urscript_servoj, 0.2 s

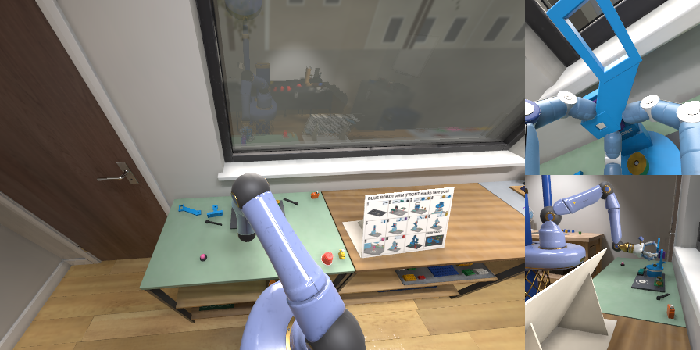R joints -30 58 -3 115 -153 75 -29, 648 187 953, 99 3 -13, -10 -47 -88, 27, tips 0 -25 131, 15 10 132, -19 11 132. Torso joints 591. Base. Camera 24 145 1623, 74 -6 -66, -8 -100 0
servoj([-0.5231, 1.0037, -0.0445, 2.0052, -2.6698, 1.3057, -0.5140])
rq_move(207)
set_thumb([0.000, -0.025, 0.131])
set_index([0.015, 0.010, 0.132])
set_middle([-0.019, 0.011, 0.132])
set_torso([0.591])
set_base([0.000, 0.000, 0.0000])

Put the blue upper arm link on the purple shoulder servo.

servoj([-0.5232, 0.9996, -0.0442, 2.0123, -2.6709, 1.3065, -0.5122])
rq_move(201)
set_thumb([0.000, -0.027, 0.131])
set_index([0.017, 0.010, 0.132])
set_middle([-0.021, 0.012, 0.132])
set_base([0.000, 0.000, 0.0001])
